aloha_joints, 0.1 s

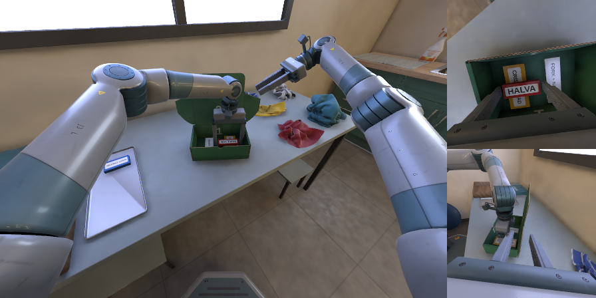R joints 92 26 -68 38 -49 94 -74, 784 -158 256, -7 84 -53, 100 8 0, 43. L joints 101 5 -110 68 -73 77 -117, 694 -24 37, 0 0 -100, -7 100 0, 111. Torso joints 577. Base. Head 0 43. Camera 140 -1 508, 73 0 -68, 0 -100 0
[1.764, 0.083, -1.916, 1.188, -1.266, 1.349, -2.039, 0.87, 1.608, 0.454, -1.192, 0.660, -0.863, 1.634, -1.297, 0.34, 0.577, 0.000, 0.000, 0.000, 0.001, 0.749]

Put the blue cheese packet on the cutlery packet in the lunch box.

[1.774, 0.084, -1.910, 1.187, -1.260, 1.359, -2.041, 0.87, 1.608, 0.454, -1.192, 0.660, -0.863, 1.634, -1.297, 0.34, 0.577, 0.000, 0.000, 0.000, 0.000, 0.749]
